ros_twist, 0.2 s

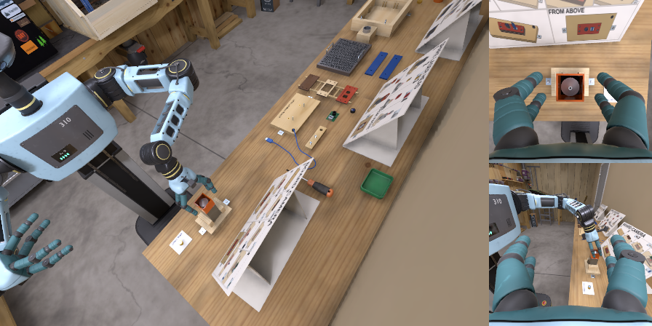R 426 -173 364, -12 99 -7, 99 12 5, 112, tips 19 -66 131, 19 66 131, -19 66 131, -19 -66 131. L 548 149 158, 41 2 -91, 5 -100 0, 78, tips 19 46 131, 19 -48 132, -19 -48 132, -19 48 132. Base. Camera 983 73 861, -48 31 -82, 74 65 -18

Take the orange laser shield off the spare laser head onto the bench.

right_twist: {linear: {x: 0.000, y: 0.000, z: 0.000}, angular: {x: 0.00, y: 0.00, z: 0.00}}
right_gripper: {position: 0.112}
right_thumb: {thumb_x: 0.000, thumb_y: 0.000, thumb_z: 0.000}
right_index: {index_x: 0.000, index_y: 0.000, index_z: 0.000}
right_middle: {middle_x: 0.000, middle_y: 0.000, middle_z: 0.000}
right_ring: {ring_x: 0.000, ring_y: 0.000, ring_z: 0.000}
left_twist: {linear: {x: 0.002, y: 0.000, z: -0.070}, angular: {x: 0.01, y: 0.01, z: 0.01}}
left_gripper: {position: 0.059}
left_thumb: {thumb_x: 0.000, thumb_y: -0.022, thumb_z: 0.001}
left_index: {index_x: 0.000, index_y: 0.042, index_z: 0.000}
left_middle: {middle_x: 0.000, middle_y: 0.042, middle_z: 0.000}
left_ring: {ring_x: 0.000, ring_y: -0.042, ring_z: 0.000}
cmd_vel: {linear: {x: 0.000, y: 0.000}, angular: {z: 0.00}}
